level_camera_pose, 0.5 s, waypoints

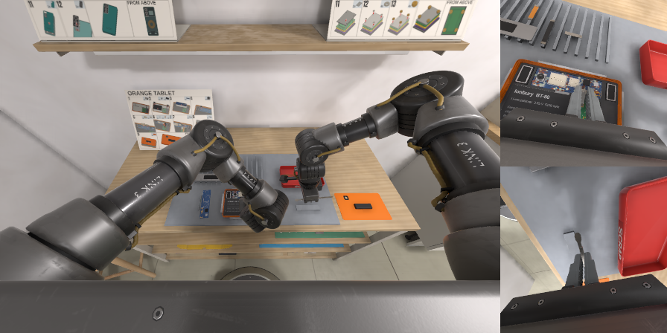R 229 608 314, 21 98 0, -1 0 100, 5. L 16 643 336, 0 73 69, 100 0 0, 10. Base. Head 0 52. Camera 669, 0 79 62, 100 0 0
R557652328521598500499500600005 L504661334500573569600500500010 B500500500 E500500

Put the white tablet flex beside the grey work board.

R557652329521598500499500600000 L504659334499573568600500501009
